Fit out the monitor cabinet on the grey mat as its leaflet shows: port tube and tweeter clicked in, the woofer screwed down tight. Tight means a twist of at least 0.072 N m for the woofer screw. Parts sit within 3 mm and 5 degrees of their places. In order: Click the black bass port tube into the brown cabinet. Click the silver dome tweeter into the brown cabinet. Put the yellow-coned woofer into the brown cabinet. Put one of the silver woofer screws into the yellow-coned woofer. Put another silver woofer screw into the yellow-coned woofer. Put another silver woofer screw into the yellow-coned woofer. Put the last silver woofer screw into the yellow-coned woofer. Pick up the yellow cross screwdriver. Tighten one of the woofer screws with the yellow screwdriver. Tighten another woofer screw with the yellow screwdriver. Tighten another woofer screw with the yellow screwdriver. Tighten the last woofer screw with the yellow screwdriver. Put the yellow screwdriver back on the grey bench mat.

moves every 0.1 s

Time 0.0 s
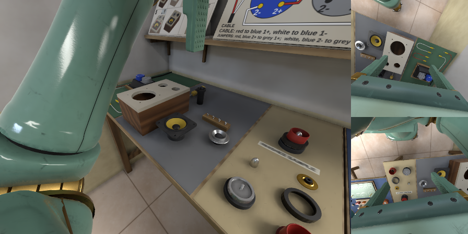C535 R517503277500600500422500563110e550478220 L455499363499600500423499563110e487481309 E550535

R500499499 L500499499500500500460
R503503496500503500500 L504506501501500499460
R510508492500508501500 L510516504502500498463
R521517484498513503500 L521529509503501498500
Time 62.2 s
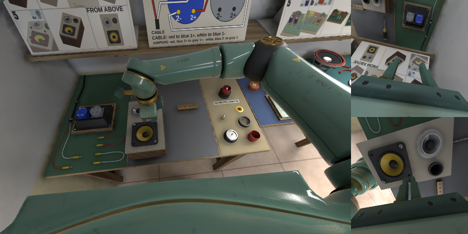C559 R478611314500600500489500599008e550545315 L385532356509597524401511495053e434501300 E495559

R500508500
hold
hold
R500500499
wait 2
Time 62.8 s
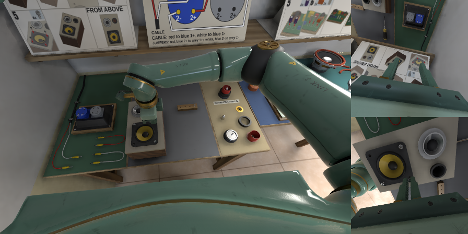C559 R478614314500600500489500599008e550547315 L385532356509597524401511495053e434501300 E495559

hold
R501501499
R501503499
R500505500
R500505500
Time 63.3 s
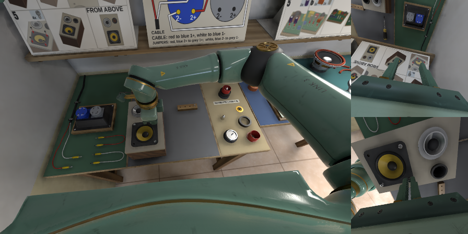C559 R478615314500600500489500599008e550548315 L385532356509597524401511495053e434501300 E495559

R500505500
R500505499
R500505499
R500504499
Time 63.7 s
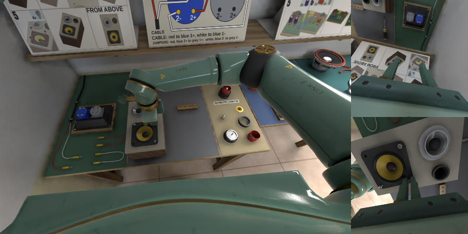C559 R478617314500600500489500599008e549549314 L385532356509597524401511495053e434501300 E495559

R500502500
hold
hold
R500500500
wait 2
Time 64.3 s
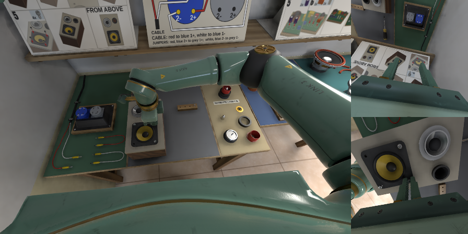C559 R478617314500600500489500599008e549549314 L385532356509597524401511495053e434501300 E495559

hold
hold
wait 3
R500500500500500500514
R500500500500500500511
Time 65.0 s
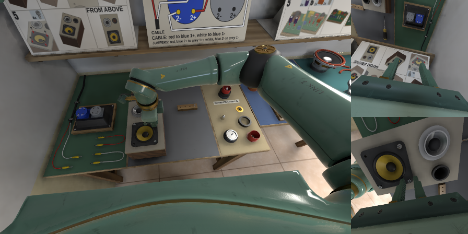C559 R478618314500600500489500599022e549549314 L385532356509597524401511495053e434501300 E495559

R500500499
R500494499
R501487499
R507482504
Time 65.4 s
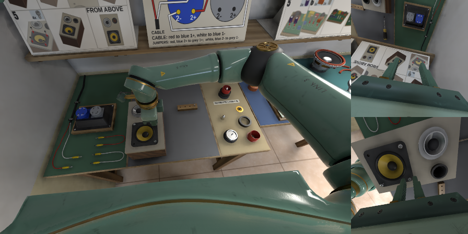C559 R478614314500600500489500599019e550547315 L385532356509597524401511495053e434501300 E495559

R515480512
R528486523
R540497533
R548508538
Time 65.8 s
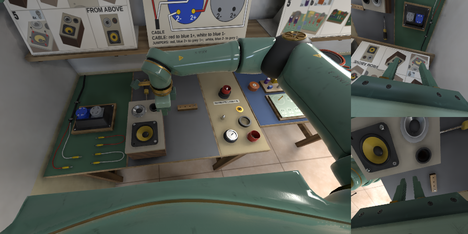C559 R492611325500600500489500599019e560543316 L385532356509597524401511495053e434501300 E495559

R549513540
R549517540
R548520539
R547524537
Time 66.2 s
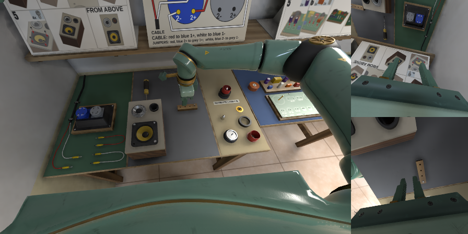C559 R509617340500600500489500599019e575544314 L385532356509597524401511495053e434501300 E495559

R545528536
R536532529
R524535519
R512530510
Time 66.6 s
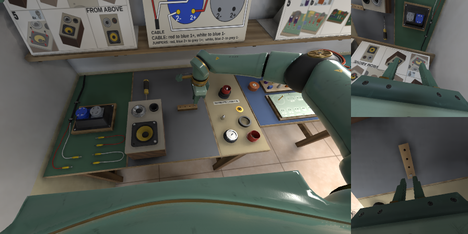C559 R525631352500600499489501599019e580550312 L385532356509597524401511495053e434501300 E495559

R504521503
R500511500
hold
hold
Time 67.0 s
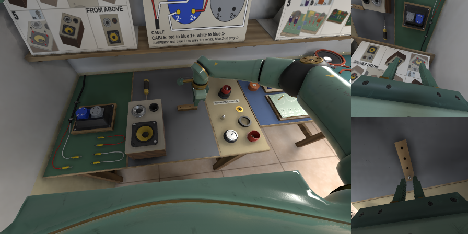C559 R526637353500600500489500599019e579554311 L385532356509597524401511495053e434501300 E495559

hold
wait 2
R500500500
R500503500
R499507500
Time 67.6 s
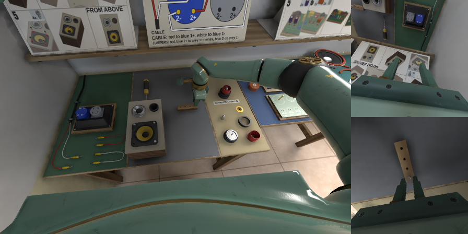C559 R526638353500600500489500599019e578554311 L385532356509597524401511495053e434501300 E495559

R499509500
R500509499
R501507499
hold
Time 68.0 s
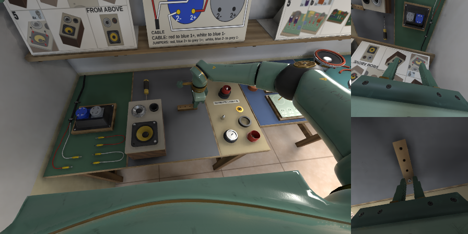C559 R526641353500600500489500599019e577556311 L385532356509597524401511495053e434501300 E495559

R500501500
R500500500501500500481
hold
hold
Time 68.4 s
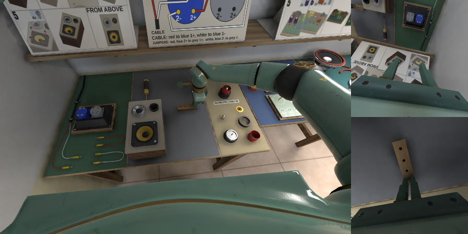C559 R526641353500600501489499599008e577557311 L385532356509597524401511495053e434501300 E495559

hold
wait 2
R500493499
R500486499
R499479498
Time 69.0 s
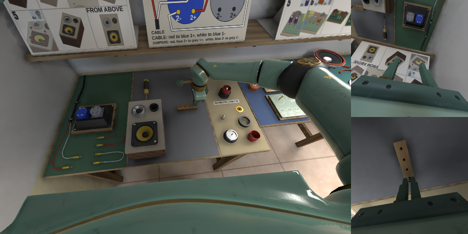C559 R526638353500600501489499599008e578555311 L385532356509597524401511495053e434501300 E495559

R496475495e506489502
R486467487e504486503
R476463477
R467464468
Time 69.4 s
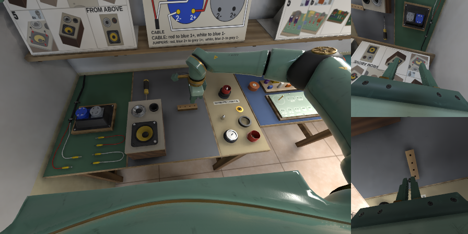C559 R519624346500600501489499599008e580549312 L385532356509597524401511495053e434501300 E495559

R460471462
R457477459
R455481457
R454484456
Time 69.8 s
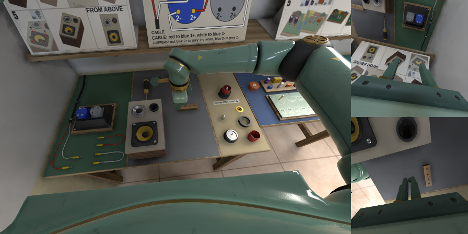C559 R500614329500600501489499599008e572544315 L385532356509597524401511495053e434501300 E495559

R454486455
R454488456
R454489456
R454490456
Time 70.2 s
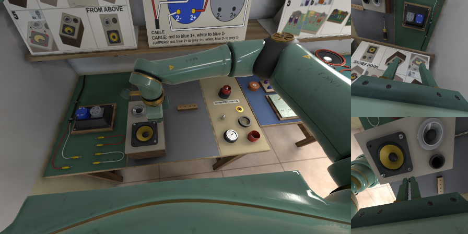C559 R481609311500600501489499599008e555543316 L385532356509597524401511495053e434501300 E495559

R455492457e453504492
R457495458e454506489
R461500462e457507487
R471507471
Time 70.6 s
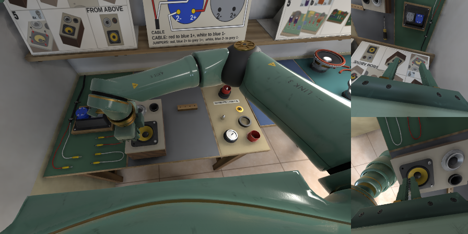C559 R464608294501600501489499599008e535545312 L385532356509597524401511495053e434501300 E495559

R481513482
R491514491
R498512497
R500507499
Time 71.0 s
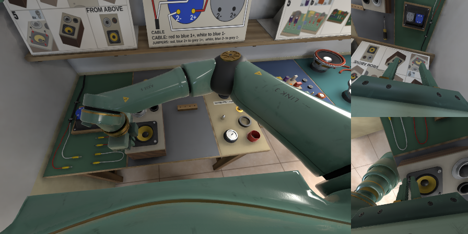C559 R460614291500600500489500599008e530549309 L385532356509597524401511495053e434501300 E495559

hold
R500500500
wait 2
R501501501
R501503501
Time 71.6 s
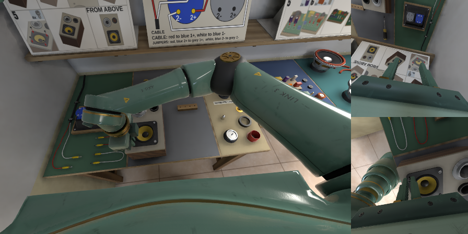C559 R460614291500600501489499599008e530549309 L385532356509597524401511495053e434501300 E495559

R500504501
R500504501
R500505500
R500505500
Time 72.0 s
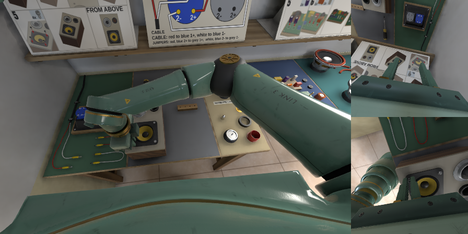C559 R460616291500600500489500599008e530550308 L385532356509597524401511495053e434501300 E495559

R500505500
R500505500
hold
hold
R500500500
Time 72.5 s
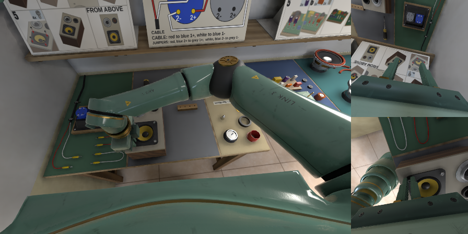C559 R460617291500600500489500599008e530551308 L385531356509597524401511495053e434501300 E495559

hold
hold
hold
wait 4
R500500500500500500514 L500500500500501500486
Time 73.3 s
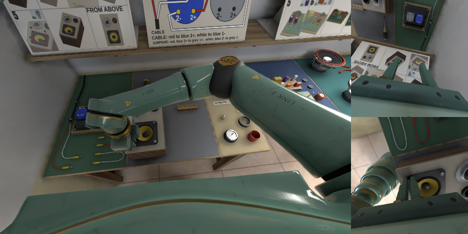C559 R460617291500600500489500599008e530551308 L385531356509597524401511495053e434501300 E495559

R500500500500500500510 L497503499501509502500
R500498500 L495510498502519505500
R500491501500501502500 L494526495502531508500
R503481503500502505500 L496543492502539510500
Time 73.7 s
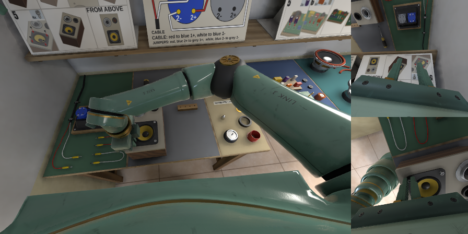C559 R460617291499600500490500599008e530551308 L383537355509597524402504521039e435505302 E495559

R513469508499506512500 L504555490501542510500
R526467515497509518500 L514559490501542510500
R538469522495510521500 L523560491501540510500
R546473525495510520500 L528559493501538509500
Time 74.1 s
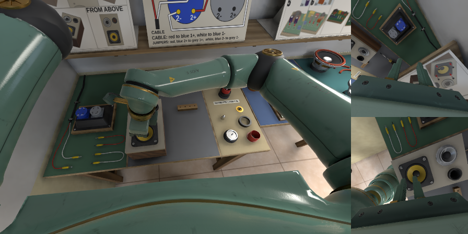C559 R472602299473596498502503600018e553551314 L389565351509598520437490577039e445525306 E495559

R550476527494509519500 L531558494501536508500
R551478527494508519500 L534556495501535507500
R552480527493508518500e581516470 L536553498502534507500e526560486
R553481528492508518500 L539552501502534507500e516576478
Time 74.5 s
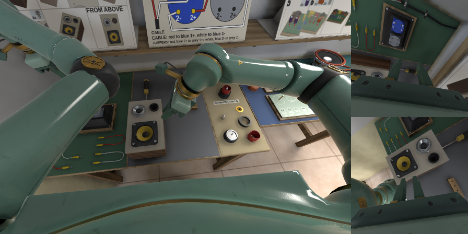C559 R493593310447585494512514598018e589557307 L404588349508598519484483597039e458548303 E495559

R553481528492507517500 L541552504502534506500e509577471
R553481528492507517500 L543551506503534506500e506566468
R553481529491506518500 L544548510506534508500e502559464
R553481529491506519500 L545545514509534510500e492558459
